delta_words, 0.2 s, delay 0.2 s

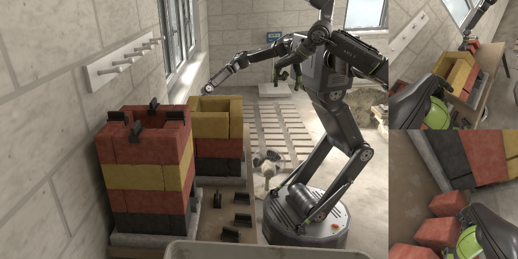R -45 725 1530, -45 89 2, -9 -2 -100, 31, tips 15 14 124, 15 78 125, 6 43 70, -10 40 63, -21 39 57. L 317 350 1034, -1 100 1, 74 1 -68, 44, tips 15 -7 124, 15 -87 125, 6 -43 74, -10 -40 66, -21 -39 60. Base. Camera 813, -3 44 90, 100 7 0

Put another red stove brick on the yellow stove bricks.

R right 15 up 7 near 1 close 15t502531493i503469492m500500496r500500496l500501497 L left 1 tipaway 0 close 1t500501501i500499500m500500500r500500500l500500500 B500500500
